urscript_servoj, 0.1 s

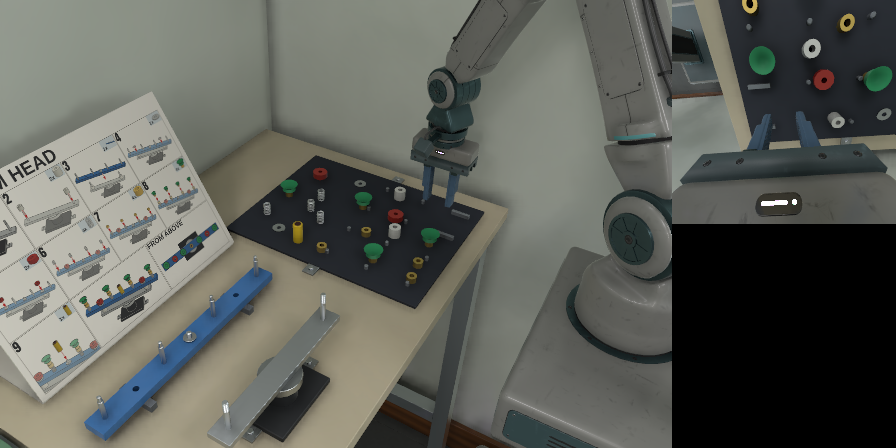R joints 34 30 6 122 -6 28 -113, 427 -199 55, 0 0 -100, 100 0 0, 34. Torso joints 566. Base. Camera 97 761 738, 40 -69 -60, -86 -51 2
servoj([0.5883, 0.5246, 0.1068, 2.1370, -0.1125, 0.4899, -1.9657])
rq_move(176)
set_torso([0.566])
set_base([0.000, 0.000, 0.0000])

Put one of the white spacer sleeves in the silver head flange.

servoj([0.5654, 0.5211, 0.1062, 2.1345, -0.1106, 0.4951, -1.9437])
set_base([0.000, 0.000, 0.0002])
